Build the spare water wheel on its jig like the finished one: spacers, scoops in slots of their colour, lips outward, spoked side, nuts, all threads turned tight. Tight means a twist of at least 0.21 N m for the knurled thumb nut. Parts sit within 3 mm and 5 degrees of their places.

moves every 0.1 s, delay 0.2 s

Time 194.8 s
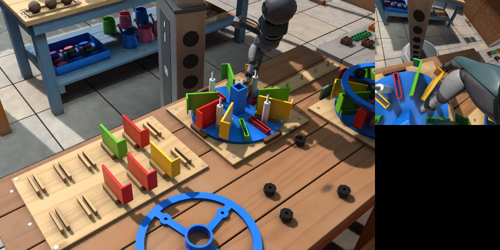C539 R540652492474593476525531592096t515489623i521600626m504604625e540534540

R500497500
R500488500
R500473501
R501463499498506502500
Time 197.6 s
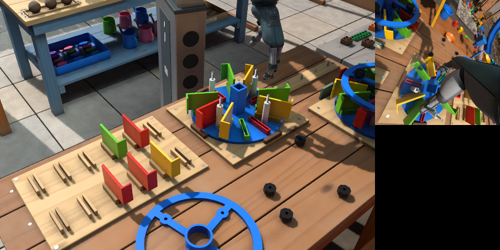C539 R544630477483595525529529409096t515489623i521602625m504604625e534510553

B497500502
B491500504
B483500508
B475500511
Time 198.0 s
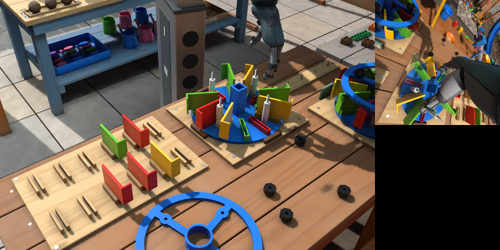C539 R544630477483595525530529409096t515489623i521602625m504604625e533510553

B468500515
B462499517
B456499521
R500500500 B450499522
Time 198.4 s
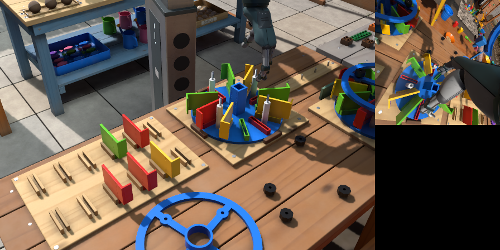C539 R538630475482595524533529410096t515489623i521602625m504604625e526510551

B445499524
B440499527
B437498529
B433498531
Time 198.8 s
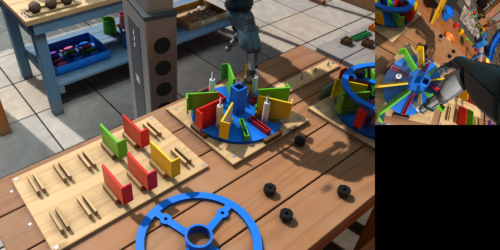C539 R527630469480595523539529413096t515489623i521602625m504604625e511510545

B430498531
B428498531
B427498533
B427498533
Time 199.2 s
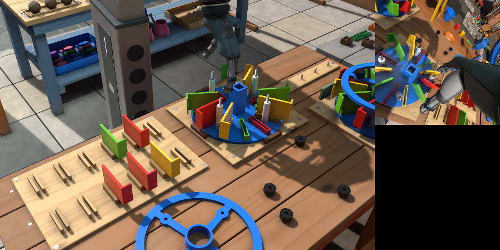C539 R513630461478595521547529417096t515489623i521602625m504604625e490510534

B427498533
B428497533
B430498532
B432498529
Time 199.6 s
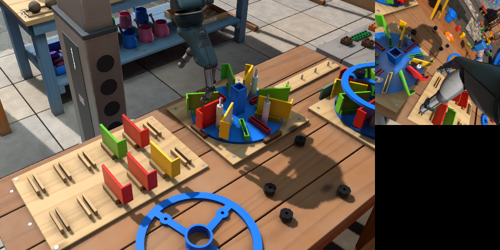C539 R499630450476595519555529422096t515489623i521602625m504604625e469510521

B435498528
B439498528
B444498524
B449499522
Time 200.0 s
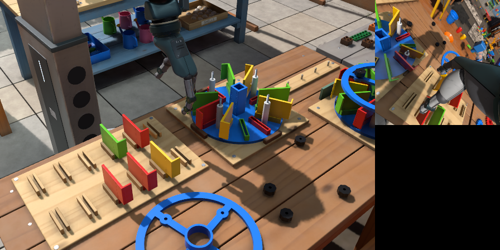C539 R487630439475595516562529427096t515489623i521602625m504604625e451510507

B454499519
B461499517
R500500500 B468499515
B474499511
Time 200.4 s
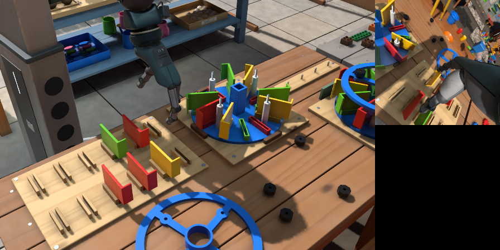C539 R479630430474595515567529431096t515489623i521602625m504604625e437510495

B481499507
B489499504
hold
hold
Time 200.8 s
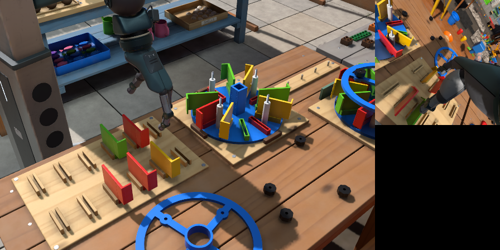C539 R475630425473595514569529433096t515489623i521602625m504604625e431510488

hold
hold
R501500498 B500500500
R509503489
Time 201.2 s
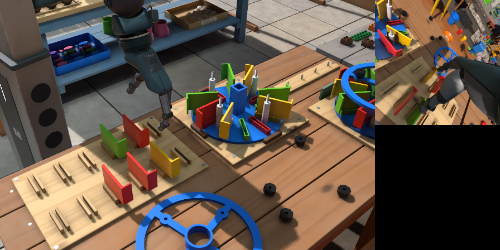C539 R475630425473595514569529433096t515489623i521602625m504604625e430510488

R517507478
R519518475
R517528479
R511529487500500500500
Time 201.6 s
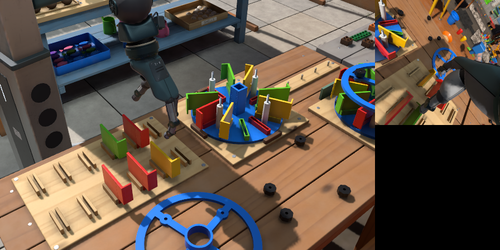C539 R480633418473595514569530433096t515489623i521602625m504604625e434518483

R505523494
R501512499
R499504501
hold
